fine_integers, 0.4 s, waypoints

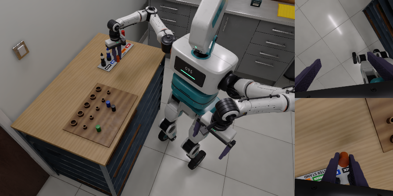R 236 -537 145, 0 1 -100, 99 -11 0, 26. L 388 327 308, 0 0 -100, 0 -100 0, 128. Base. Camera 865 448 1129, -43 -46 -78, -74 67 1
23568,-53743,14456,-23388,-20958,-112,2555,38785,32675,30823,31413,2,0,12800,0,0,0

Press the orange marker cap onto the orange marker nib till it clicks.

14910,-65012,16688,-23401,-20972,-4,1455,38779,32674,30833,31418,0,2,12800,0,-1,-2
